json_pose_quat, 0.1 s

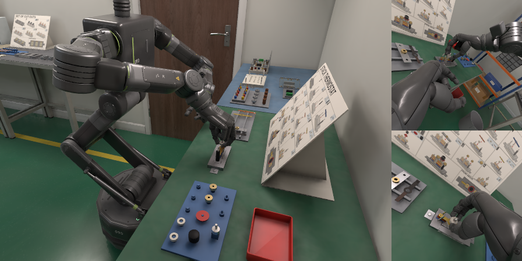R 509 -273 53, 4 2 -100, 100 -2 4, 11, tips 15 33 125, 24 59 126, 6 58 126, -10 41 59, -22 41 54. L 367 -153 69, -42 -88 -21, -90 43 0, 19, tips 15 -23 125, 15 -71 125, 6 -44 74, -10 -40 66, -21 -39 60. Base. Camera 628 -962 491, -25 83 -50, 95 30 1
{"right": {"position": [0.509, -0.273, 0.053], "rotation": [0.007, 0.713, 0.701, 0.023], "gripper": 0.011, "thumb": [0.015, 0.033, 0.125], "index": [0.024, 0.059, 0.126], "middle": [0.006, 0.058, 0.126], "ring": [-0.010, 0.041, 0.059], "little": [-0.022, 0.041, 0.054]}, "left": {"position": [0.367, -0.153, 0.069], "rotation": [0.533, 0.415, -0.657, 0.334], "gripper": 0.019, "thumb": [0.015, -0.023, 0.125], "index": [0.015, -0.071, 0.125], "middle": [0.006, -0.044, 0.074], "ring": [-0.010, -0.040, 0.066], "little": [-0.021, -0.039, 0.060]}, "base": [0.000, 0.000, 0.000]}

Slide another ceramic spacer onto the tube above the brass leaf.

{"right": {"gripper": 0.000, "thumb": [0.015, 0.040, 0.123], "index": [0.023, 0.056, 0.125], "middle": [0.006, 0.055, 0.125], "ring": [-0.010, 0.042, 0.059], "little": [-0.021, 0.040, 0.054]}, "left": {"position": [0.368, -0.153, 0.069], "gripper": 0.020, "index": [0.014, -0.071, 0.125], "middle": [0.006, -0.044, 0.075], "ring": [-0.010, -0.041, 0.066]}}
